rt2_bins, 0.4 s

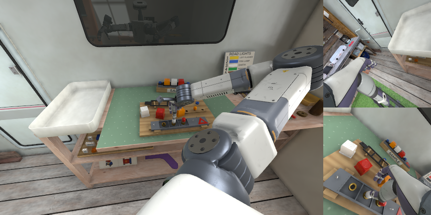R 311 -558 81, 0 0 -100, 63 -78 0, 29, tips 15 24 126, 24 69 125, 6 69 125, -10 40 66, -22 39 59. L 625 3 258, 0 0 -100, -100 0 0, 96, tips 15 12 123, 21 -106 124, 4 -106 125, -13 -107 122, -28 -104 102. Base. Head -59 39. Camera 94 -73 552, 40 -67 -62, -86 -52 0

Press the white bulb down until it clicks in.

0 126 124 135 128 128 128 159 127 126 127 128 130 128 128 131 128 128 128 128 128 128 128 128 128 128 128 128 128 0 128 128 128 128 128 128 128 128 128 128 128 128 128 128 128 128 128 128 128 128
